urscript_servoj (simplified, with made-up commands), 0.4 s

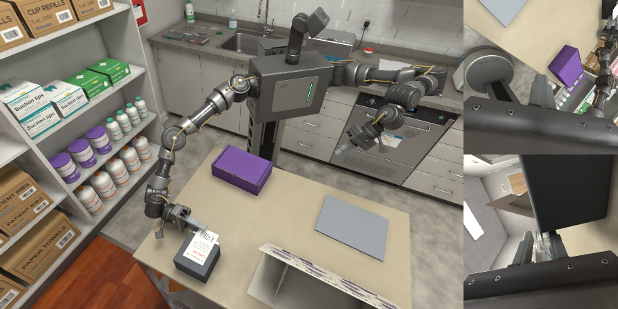R joints 63 64 -108 46 64 55 30, 604 -541 77, 66 75 -5, -4 -4 -100, 28. L joints 111 29 -94 105 -51 31 -8, 490 32 206, -11 -61 -79, -14 -77 62, 0. Torso joints 685. Base. Camera 1029 -560 895, -67 19 -72, 26 96 1
right: servoj([1.0968, 1.1218, -1.8927, 0.7981, 1.1194, 0.9592, 0.5155])
right: rq_move(190)
left: servoj([1.9312, 0.5113, -1.6387, 1.8294, -0.8959, 0.5353, -0.1408])
left: rq_move(255)
set_torso([0.685])
set_base([0.000, 0.000, 0.0000])

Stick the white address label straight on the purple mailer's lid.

right: servoj([1.0979, 1.1223, -1.8950, 0.8000, 1.1197, 0.9578, 0.5146])
right: rq_move(255)
set_base([0.000, 0.000, -0.0001])
